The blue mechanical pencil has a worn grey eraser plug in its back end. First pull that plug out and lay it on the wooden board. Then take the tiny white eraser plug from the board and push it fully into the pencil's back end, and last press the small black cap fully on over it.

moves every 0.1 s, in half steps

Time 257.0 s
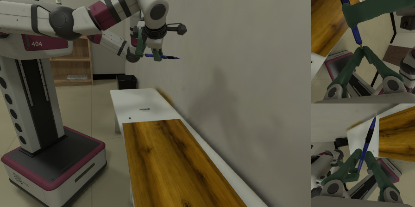C525 R504526412512571570488571430010e437503377 L485526412488571431488429430000e470537482

L504500500
L504500498
L504498498
L504498498
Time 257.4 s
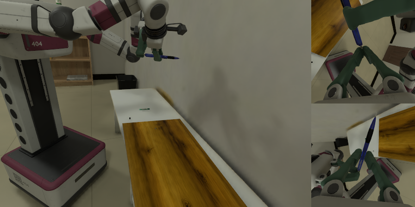C525 R504526411513571570488571430010e437503377 L486526412487571431488429430000e470537481

L504500500
L504500500
hold
hold
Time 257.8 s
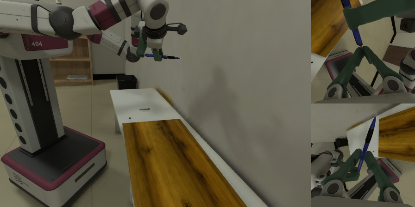C525 R504526411513571570488571430010e437503377 L486526412487571431488429430000e471537481

L500500500500500500511
L496500502
L490500503
L484500502
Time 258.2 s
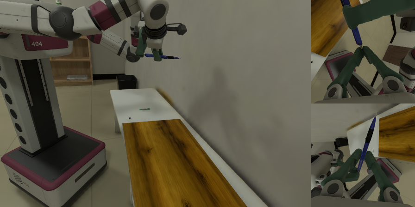C525 R504526412512571570488571430010e437503377 L485526412487571431488429430000e470537482

L484498502
L490498501
L496500500
L498500500
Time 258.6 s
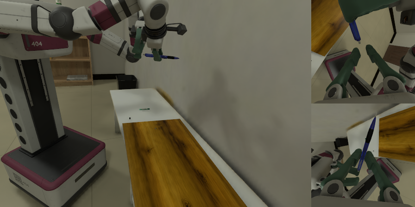C525 R504526412512571570488571430010e437503377 L482526413487571431488429430017e470537483

hold
hold
L489508505500494502500
L481522512499486508500
L481548526502468520500
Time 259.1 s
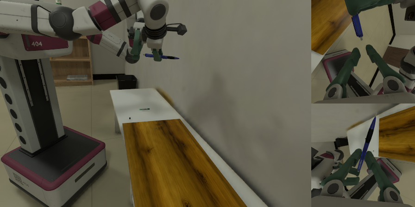C525 R504526411512571570488571430010e437503377 L480528414489570430493429430017e468540485

L486572539503452530500
L490588543505442535500
L491594545506440537500
R500500500501506506500 L491594545506438539500
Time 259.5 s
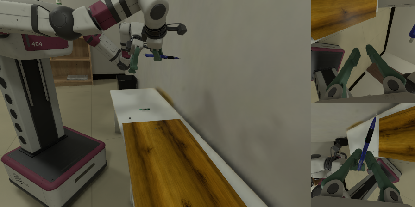C525 R504526412512571570488571430010e437503377 L478547423500571430540436435017e453554496

R500500500503512512500 L491594545508436537500
R500498500504526524500 L491594545510438537500
R500498498506538537500 L491596545512438535500
R498500500508544543500 L491596547516438536500
